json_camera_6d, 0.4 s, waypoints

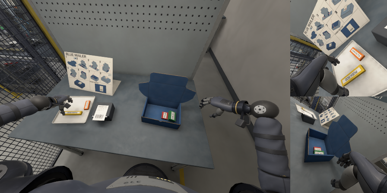R 348 83 585, -11 51 85, -61 -71 35, 50, tips 15 14 125, 21 79 125, 4 79 125, -13 79 121, -27 82 109. L -528 72 697, -24 61 75, 2 78 -63, 84, tips 15 3 124, 24 -96 126, 7 -96 125, -10 -40 66, -21 -39 59. Base. Head 4 51. Camera 680, 0 -63 -78
{"right": {"position": [0.348, 0.083, 0.585], "rotation": [-0.786, 0.480, -0.390, -0.608, -0.714, 0.347], "gripper": 0.050, "thumb": [0.015, 0.014, 0.125], "index": [0.021, 0.079, 0.125], "middle": [0.004, 0.079, 0.125], "ring": [-0.013, 0.079, 0.121], "little": [-0.027, 0.082, 0.109]}, "left": {"position": [-0.528, 0.072, 0.697], "rotation": [0.970, 0.138, 0.201, 0.019, 0.780, -0.626], "gripper": 0.084, "thumb": [0.015, 0.003, 0.124], "index": [0.024, -0.096, 0.126], "middle": [0.007, -0.096, 0.125], "ring": [-0.010, -0.040, 0.066], "little": [-0.021, -0.039, 0.059]}, "base": [0.000, 0.000, 0.000], "head": [0.076, 0.889]}

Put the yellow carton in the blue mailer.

{"right": {"position": [0.348, 0.083, 0.585], "rotation": [-0.786, 0.480, -0.390, -0.608, -0.714, 0.347], "gripper": 0.050, "thumb": [0.015, 0.014, 0.125], "index": [0.021, 0.079, 0.125], "middle": [0.004, 0.079, 0.125], "ring": [-0.012, 0.079, 0.121], "little": [-0.028, 0.082, 0.109]}, "left": {"position": [-0.528, 0.080, 0.708], "rotation": [0.970, 0.137, 0.201, 0.020, 0.780, -0.626], "gripper": 0.061, "thumb": [0.015, -0.010, 0.124], "index": [0.024, -0.084, 0.126], "middle": [0.006, -0.084, 0.125], "ring": [-0.010, -0.040, 0.066], "little": [-0.021, -0.039, 0.059]}, "base": [0.000, 0.000, 0.000], "head": [0.075, 0.889]}
